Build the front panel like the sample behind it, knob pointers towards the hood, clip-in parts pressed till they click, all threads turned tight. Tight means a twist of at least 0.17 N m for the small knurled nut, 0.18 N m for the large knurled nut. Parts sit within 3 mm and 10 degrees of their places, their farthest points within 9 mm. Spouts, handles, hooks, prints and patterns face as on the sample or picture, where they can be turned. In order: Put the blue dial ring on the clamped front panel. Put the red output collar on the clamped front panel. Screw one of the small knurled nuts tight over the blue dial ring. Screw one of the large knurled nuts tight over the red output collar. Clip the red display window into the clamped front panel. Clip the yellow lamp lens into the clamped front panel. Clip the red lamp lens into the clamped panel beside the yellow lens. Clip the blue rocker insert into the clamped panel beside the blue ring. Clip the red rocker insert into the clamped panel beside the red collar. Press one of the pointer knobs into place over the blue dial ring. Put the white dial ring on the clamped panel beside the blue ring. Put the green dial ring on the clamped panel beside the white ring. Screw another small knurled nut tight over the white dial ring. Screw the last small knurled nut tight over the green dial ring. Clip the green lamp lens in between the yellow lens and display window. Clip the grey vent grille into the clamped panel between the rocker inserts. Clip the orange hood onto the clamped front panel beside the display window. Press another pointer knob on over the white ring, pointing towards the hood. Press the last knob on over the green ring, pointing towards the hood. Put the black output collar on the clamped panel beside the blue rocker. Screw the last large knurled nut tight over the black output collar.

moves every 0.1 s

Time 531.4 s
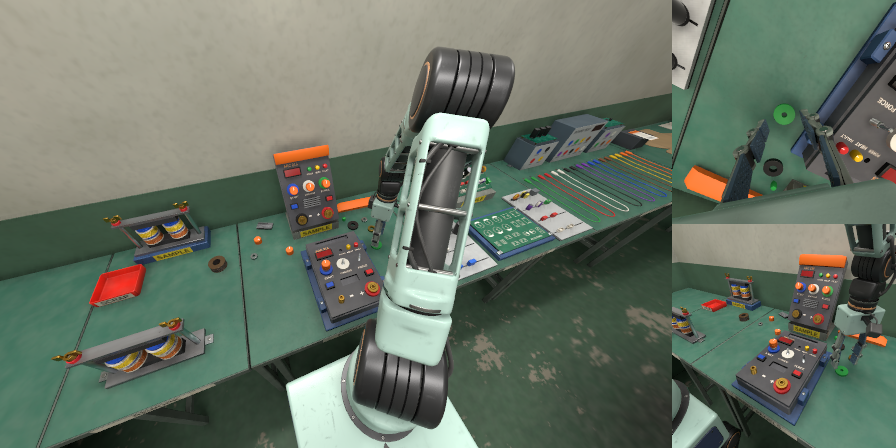C546 R536656388500600500458500409056e533523327

R500510499
R500514499
R499516499
R499514500
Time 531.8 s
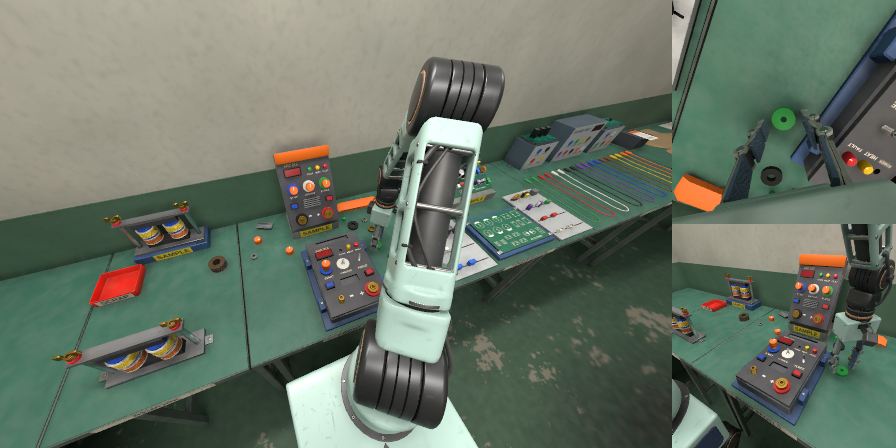C546 R535663387500600500459500409056e533526330

R500508500
R501504500
R500501500
hold
hold
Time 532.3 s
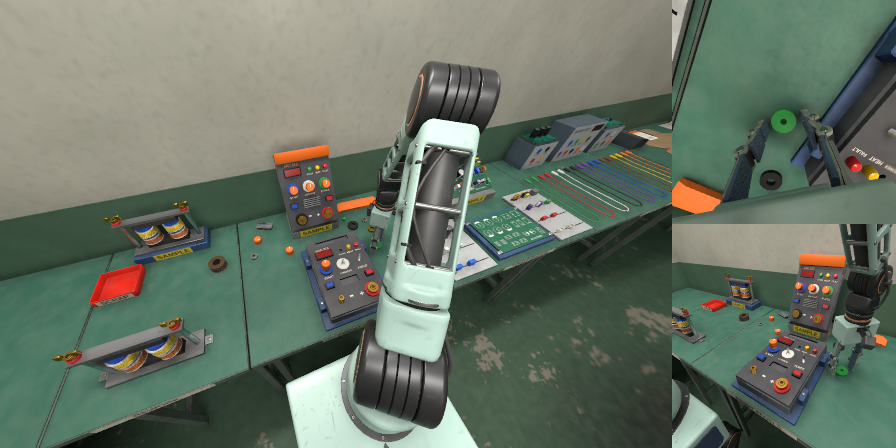C546 R536664387500600500458500409056e533527331

hold
R500500500500500500469
hold
hold
hold
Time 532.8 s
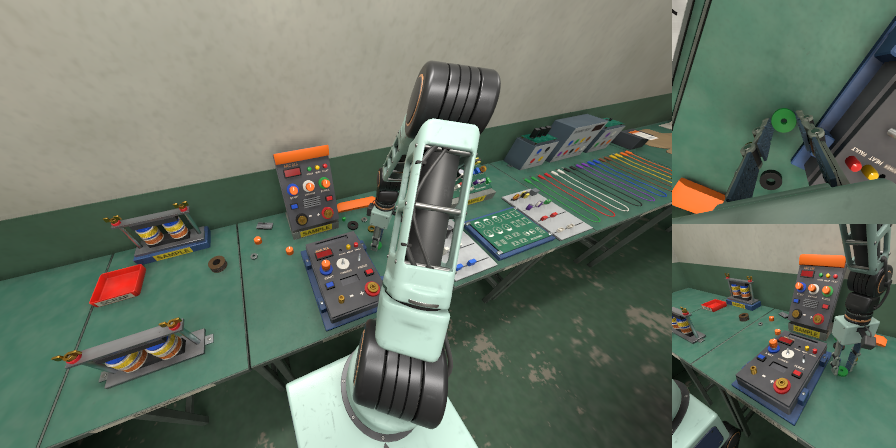C546 R536664387500600500458500409040e533527331

hold
hold
R500499500
R500491500
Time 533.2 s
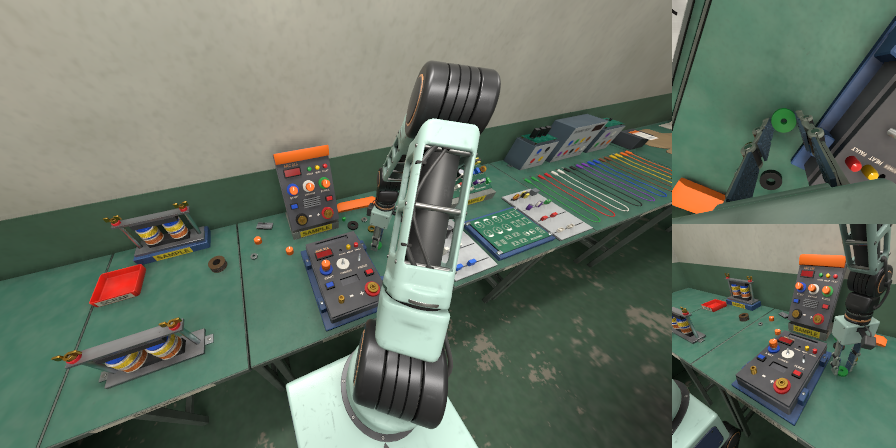C546 R536664387500600500458500409039e533527331

R499482498
R495469492500502500500
R489459485499503500500
R482456477499504500500
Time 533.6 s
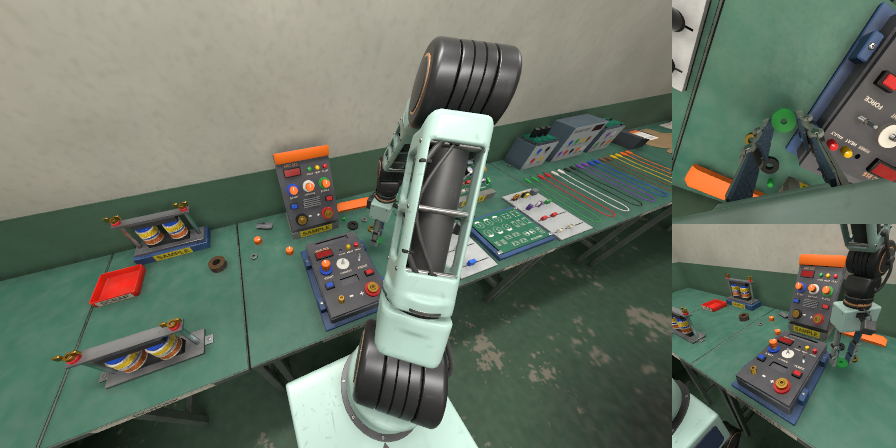C546 R533651384500600501456500410039e531519322

R478462471499504500500
R475469465499504500500
R472476462499504500500
R474489465499504500500
